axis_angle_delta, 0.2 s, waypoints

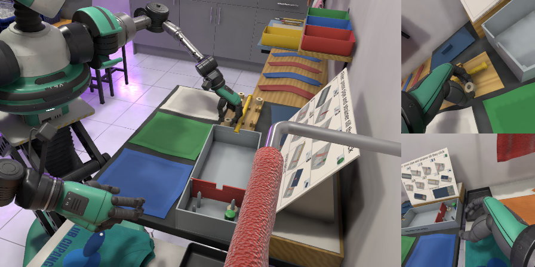R 567 -97 181, -11 78 -62, 99 14 0, 50, tips 15 14 125, 24 79 126, 6 79 125, -10 40 66, -21 39 60. L 393 498 31, -3 -3 -100, -85 -52 4, 20, tips 15 -29 124, 24 -63 126, 6 -64 125, -10 -41 57, -22 -41 52. Base. Camera 969 -353 664, -53 63 -57, 75 66 4

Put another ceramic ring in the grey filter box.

right position: 0.0 0.1 0.0; rotation: 0.53 -0.64 0.56 0.5; gripper: 5.1; thumb: 0.0 0.0 0.0; index: -0.1 0.0 0.0; middle: 0.0 0.0 0.0; ring: 0.0 0.0 0.0; little: 0.0 0.0 0.0
left position: 0.0 0.0 1.7; gripper: 0.5; thumb: 0.2 -1.7 -0.5; index: -0.1 0.8 -0.3; middle: 0.0 0.7 -0.2; ring: 0.0 0.0 0.0; little: 0.0 0.0 0.0
base: 0.0 0.0 0.0
